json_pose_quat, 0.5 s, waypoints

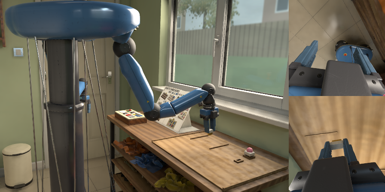R 295 -639 129, 5 -10 -99, -75 65 -11, 33. L 535 350 76, 0 0 -100, 0 -100 0, 94. Base. Camera -1013 -724 548, 92 34 -18, 34 -94 2
{"right": {"position": [0.295, -0.639, 0.129], "rotation": [0.002, -0.414, 0.908, -0.058], "gripper": 0.033}, "left": {"position": [0.535, 0.350, 0.076], "rotation": [0.000, -1.000, 0.000, 0.000], "gripper": 0.094}, "base": [0.000, 0.000, 0.000]}

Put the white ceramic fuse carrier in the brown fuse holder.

{"right": {"position": [0.394, -0.465, 0.129], "rotation": [0.036, -0.418, 0.904, -0.078], "gripper": 0.000}}
